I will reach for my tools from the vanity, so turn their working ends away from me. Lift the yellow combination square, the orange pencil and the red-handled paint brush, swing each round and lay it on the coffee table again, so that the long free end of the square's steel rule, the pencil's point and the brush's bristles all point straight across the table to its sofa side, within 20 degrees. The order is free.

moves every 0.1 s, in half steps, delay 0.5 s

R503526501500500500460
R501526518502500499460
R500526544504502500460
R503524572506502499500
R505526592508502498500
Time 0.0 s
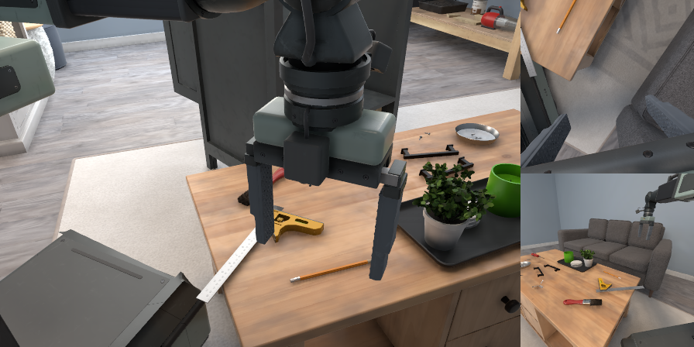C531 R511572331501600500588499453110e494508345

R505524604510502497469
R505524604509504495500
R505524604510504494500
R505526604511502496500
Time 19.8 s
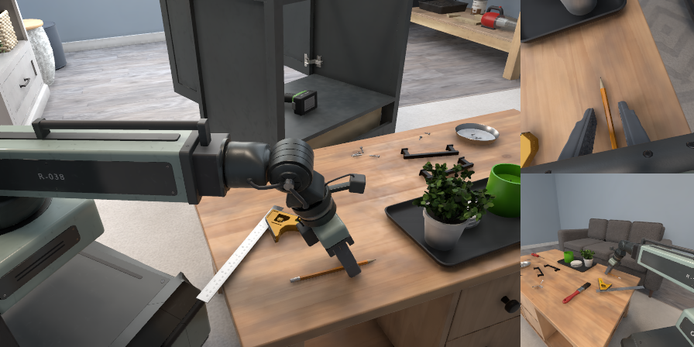C531 R535640395542590512528500404034e486583392

hold
hold
R501526502
R501514502e475484485
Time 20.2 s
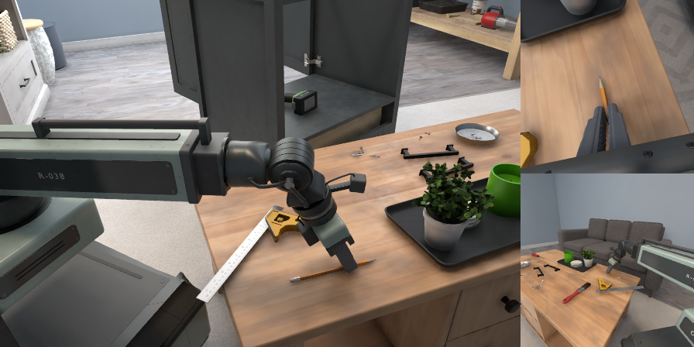C531 R535639395541590511528499404007e486583393

R501496502e475468485
R502484499e472458484
R502480499e472456484
R501484502e475456485
R501496502e478464485
R503514501e476482484
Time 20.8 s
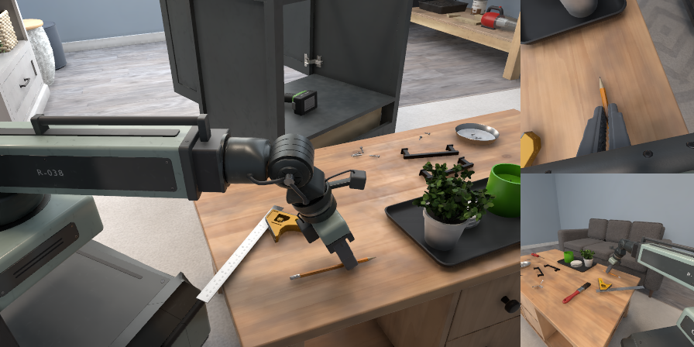C531 R535636395542590512528500404007e486579393

hold
hold
hold
hold
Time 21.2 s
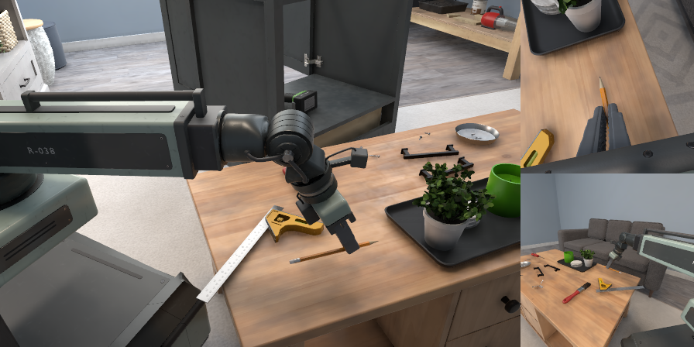C531 R535626395542590511528500404007e486569393

R504530502500510500500
R506530506500520500500
R509530507500528500500
R511530507500532500500
R510530508500534500500
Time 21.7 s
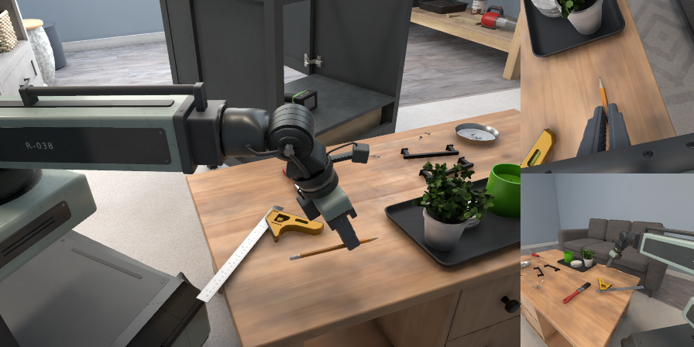C531 R535626395541590512528500404007e486569393

R508530509500536500500
R506532510500536500500
R508532509500534500500
R508532509500534500500
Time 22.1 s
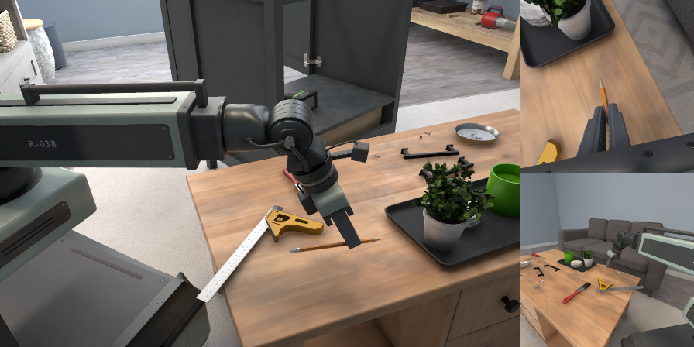C531 R537626396543590503508500400007e487569398

R508532509500536500500
R510532508500536500500
R510534508500534500500
R510534508500534500500
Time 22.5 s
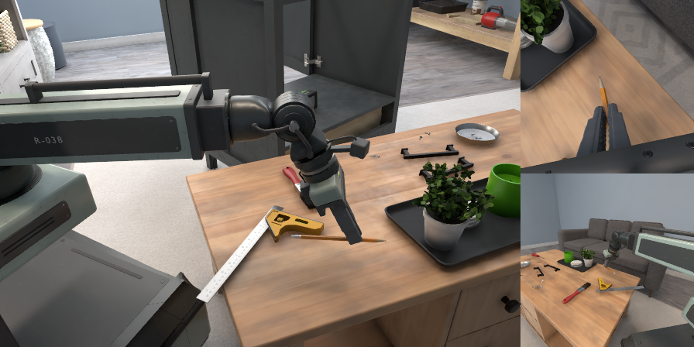C531 R538625398542590492481500402007e488569406

R508534509500536500500
R510534508500536500500
R510534508500534500500
R510534508500534500500
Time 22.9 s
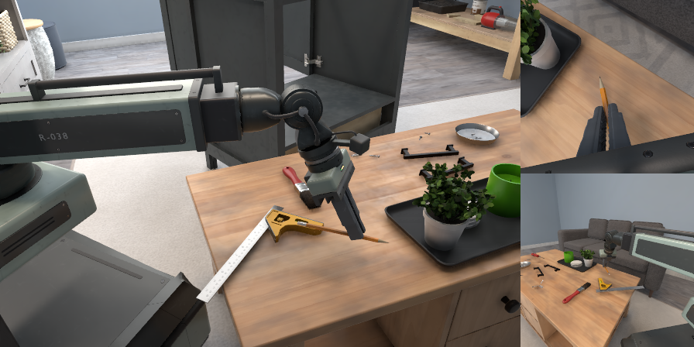C531 R539625400539590481456500410007e493569414

R508536509500534500500
R508536509498534501500
R510536508498536501500
R510538508500536500500
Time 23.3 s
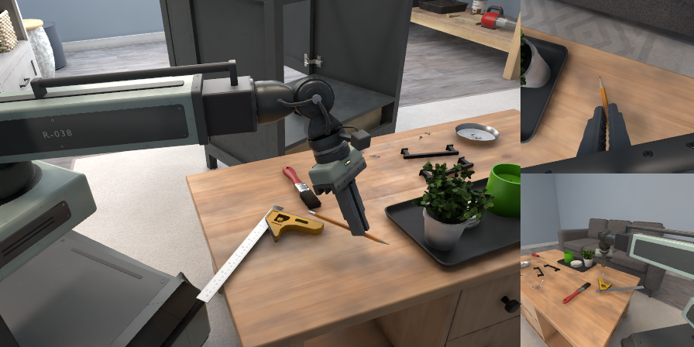C531 R541625402532590472433500426007e499569420

R510538508500534500500
R507538508500530500500
R506538506500522500500
R504538502500512500500
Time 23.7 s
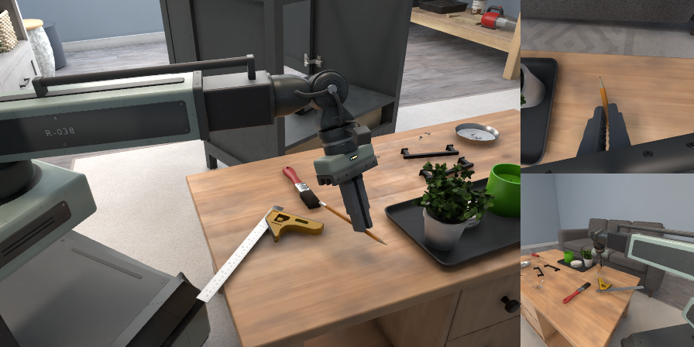C531 R543625404523590464416500446007e506569427

hold
hold
R501540502
R503550501e475510485
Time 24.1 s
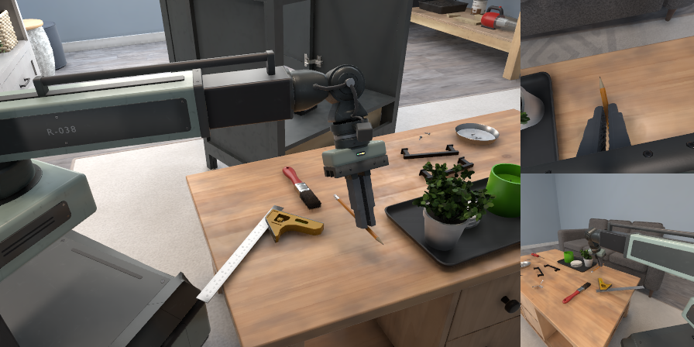C531 R544625405515590460406500467007e513569430

R502566499e475526485
R502582499e474538483
R501590502e475544482
R501590502e475544482
R502586499e475544485
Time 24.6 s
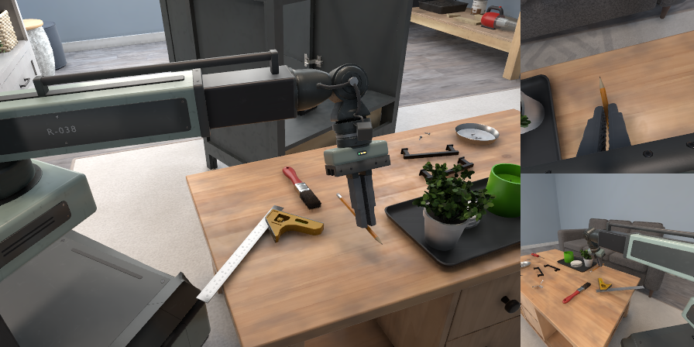C531 R544625406514590460405500468007e514570431

R502572499e475536489
hold
hold
R503538501500500500517
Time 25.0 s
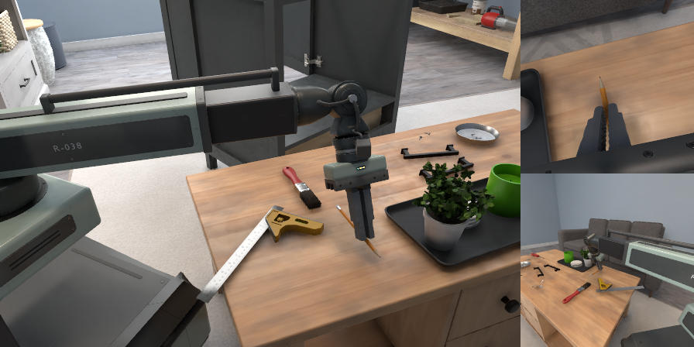C531 R544635406514591460405500468007e514579430

hold
hold
hold
hold
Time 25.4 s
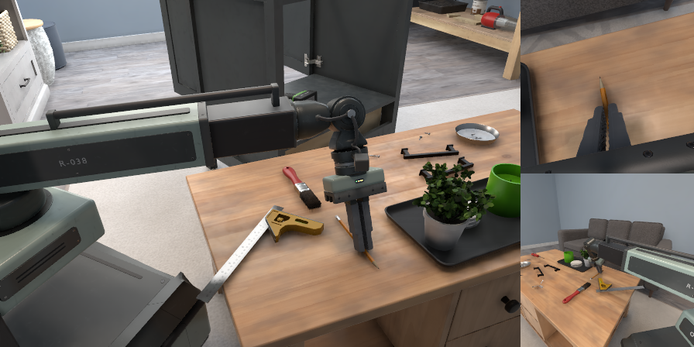C531 R544639405514590460405500468007e514584430

hold
hold
hold
R500538500
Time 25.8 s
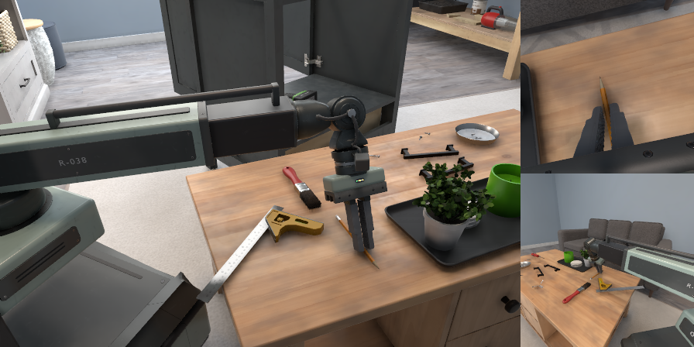C531 R544639406514591460405500468024e514584430

R500528500e477490488
R503510501e477472488
R503496501e477460488
R502490499e475456489
R502494499e476456486
R503508501e476468486
R501526502e476486486
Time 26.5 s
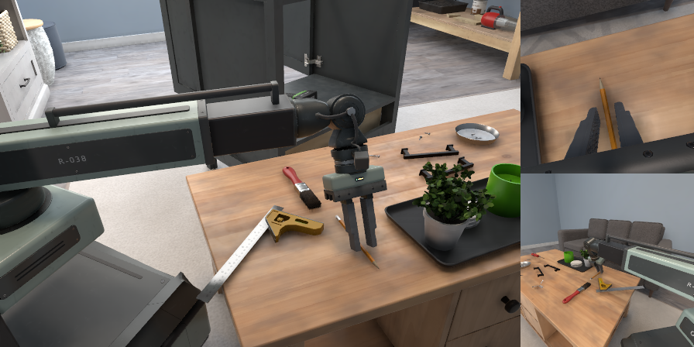C531 R544637406514590460405501468024e514581430

hold
R502540499
hold
hold
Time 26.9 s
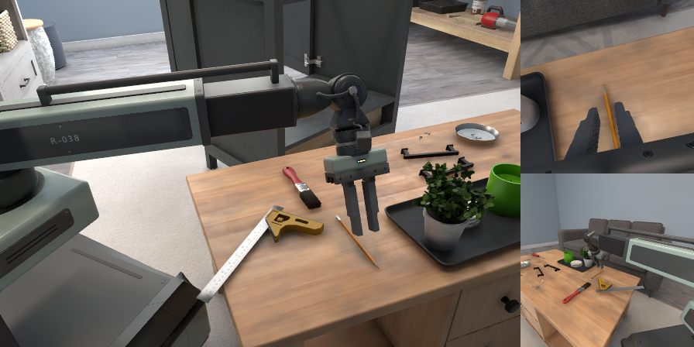C531 R544627405514590460405501468024e514572430

R490544506504494502500
R478552510510488506500
R470556515516482507500
R463556520521478508540
R458554520522476510540
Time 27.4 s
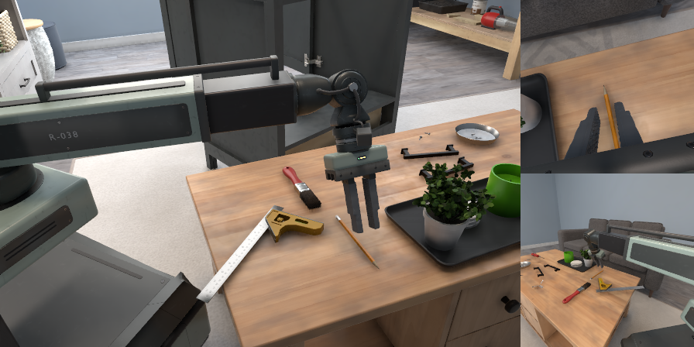C531 R544627405514590460405501468024e514572430

R457554521521476513540
R459552522520476514540
R458548520520476514540
R458544520519476517540
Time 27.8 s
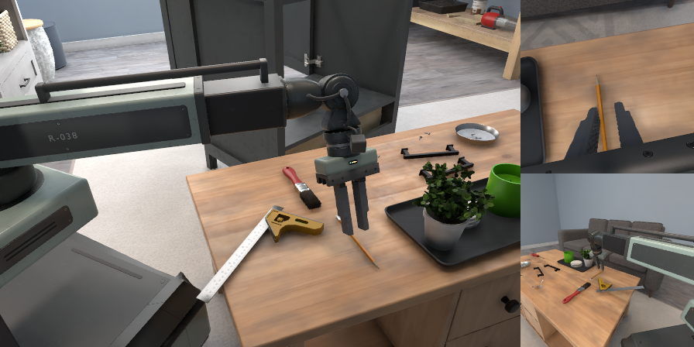C531 R537630409514595472410500456024e507572426

R460540519517478518512
R459538522517478518500
R457536521517476518500
R458534520517476518500
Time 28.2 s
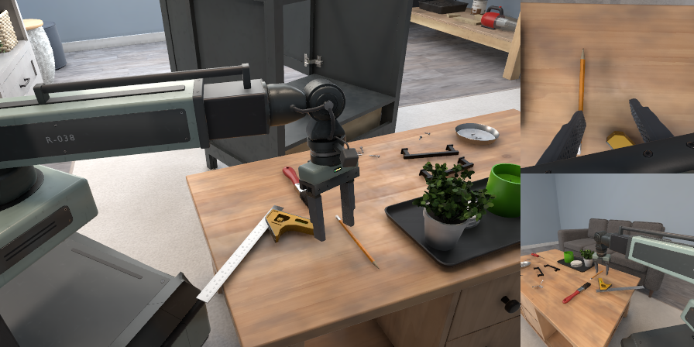C531 R528633413509599489420501440094e501572420

R458530520516476519500
R458528520514476520500
R460526519512478521500
R465524516511482519500
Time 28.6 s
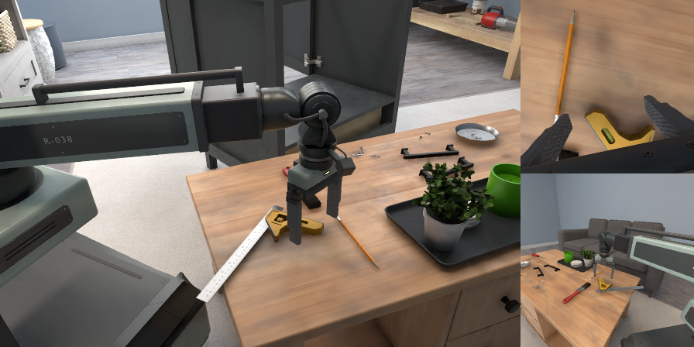C531 R518634418497600503432500427106e499571416

R475526512509486516500
R486530508505492509500
hold
hold
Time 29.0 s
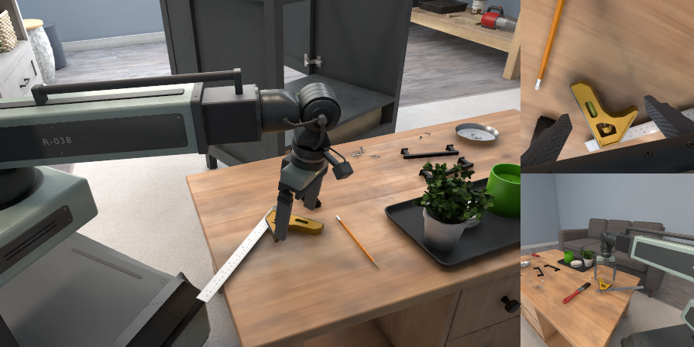C531 R509632422482598512447500415106e499571415

hold
R502540499
R503554501e478518485
R503568501e476534486
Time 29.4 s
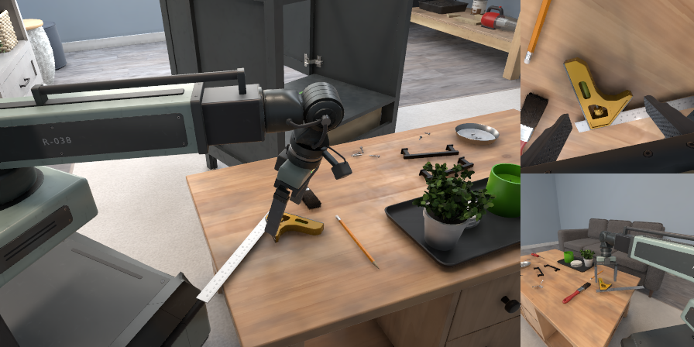C531 R505631424475596514452500412106e500571415

R502574499e476540486
R500568500e476532486
R501554502e476518486
hold
R502534499
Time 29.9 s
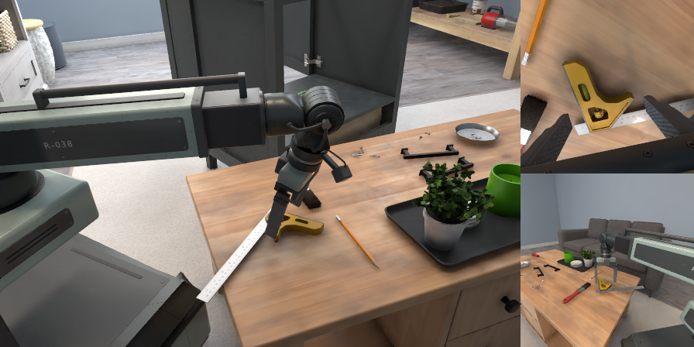C531 R505635424475596514452500412106e501575415

hold
hold
R501534502500500500460
R501534502500500500460
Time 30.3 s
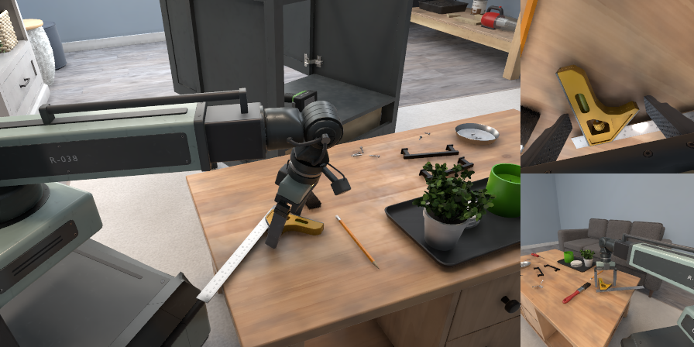C531 R505640424475596514452500412106e500580415

R503536501498500501460
R502536499499500503460
R502536499501500502490
R502536499500500500490
R502536499500500500490
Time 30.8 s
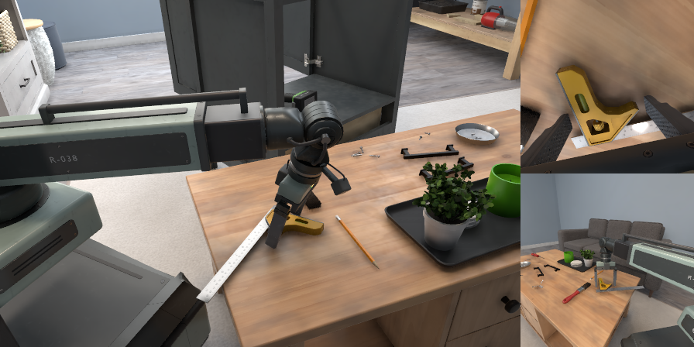C531 R505639424475596514452501412106e500580415

hold
hold
hold
hold
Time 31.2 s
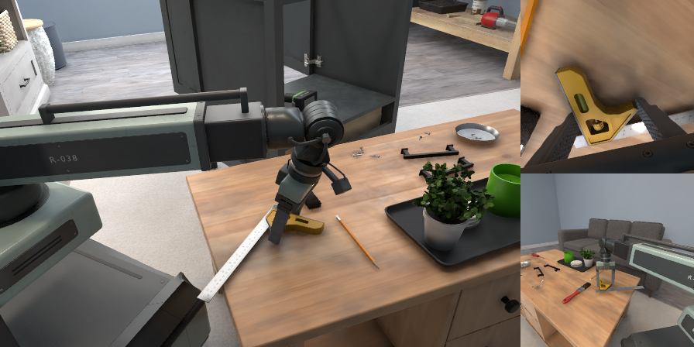C531 R505639424474596514452500412082e501580415

R500534500
R500522500e473486486
R500504500e476468486
R503488501e480458486
R503482501e484456484
R502484499e479456484
R502494499e473460486
R503512501e472478488
Re474496487
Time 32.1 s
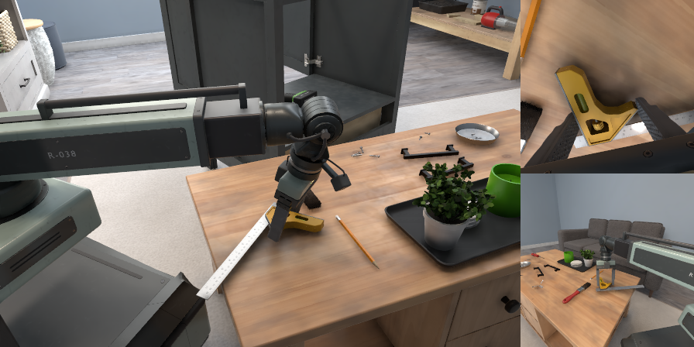C531 R505635424475596514452500412082e501574415

hold
R500536500
hold
hold
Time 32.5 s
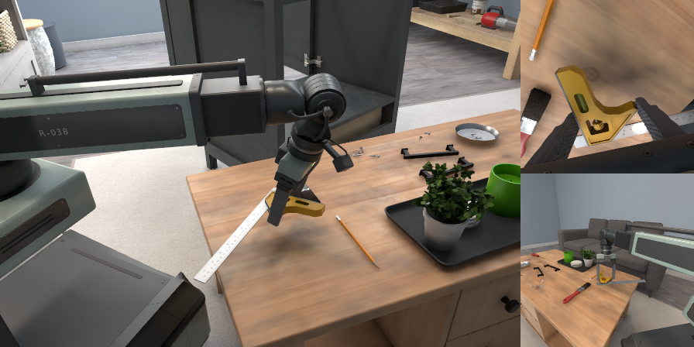C531 R505625424475596514452500412082e501566415

R499534503499494503500
R494534506499486503500
R488534512500480500500
R483536515500472500500
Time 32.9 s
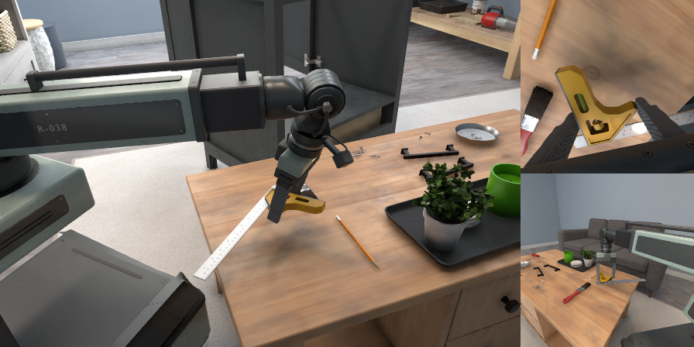C531 R505626424475596514452500412082e501566415

R481536518501468502500
R479536519499464503500
R477534520499462503500
R477534520501464502500
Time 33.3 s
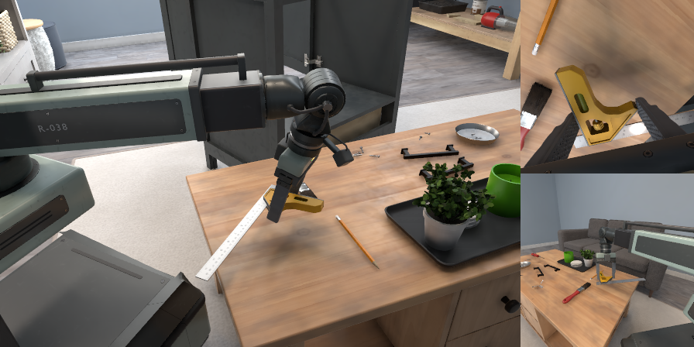C531 R504625424473596512459500409082e500566417

R477534520501464502500
R476536519500464500500
R478536518500466500500
R480534517499468503500
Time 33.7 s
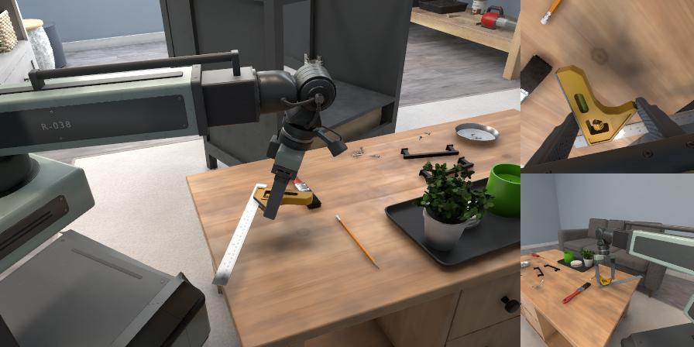C531 R499625429471596504484500401082e497566425

R484534516499472503500
R489536513500480500500
R494536506500488500500
hold
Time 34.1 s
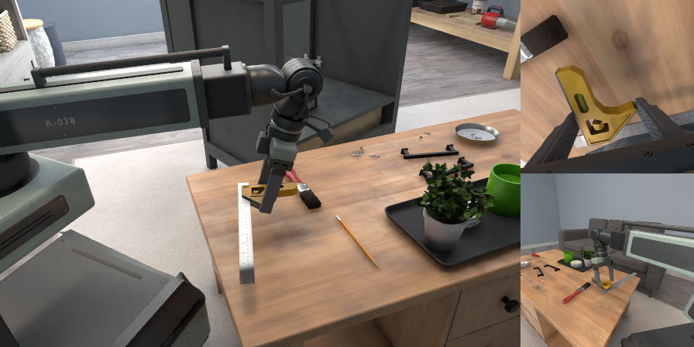C531 R493626433472596497512500401082e491566433

hold
hold
R503542501e475508485
R503556501e473522486
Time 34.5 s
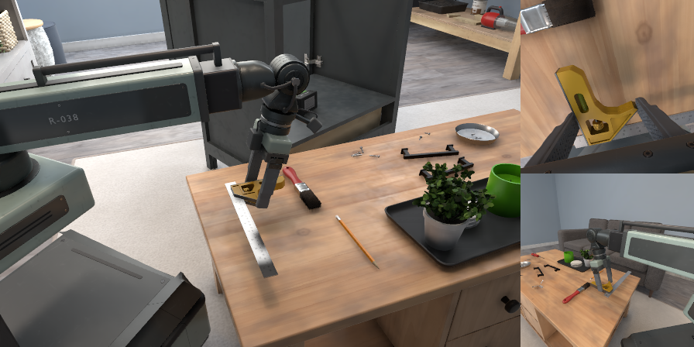C531 R490625436473596491531500405082e488566437

R501574502e470534485
R500584500e469544483
R502586499e470544485
R503578501e476544486
R501564502e479532487
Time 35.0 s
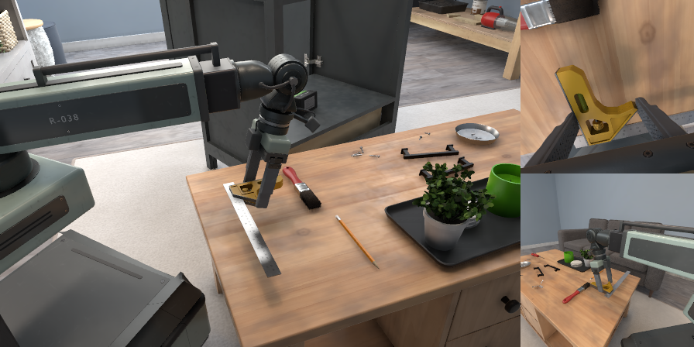C531 R490627436472596491532500405082e488568437

Re476512486
R502536499
hold
hold
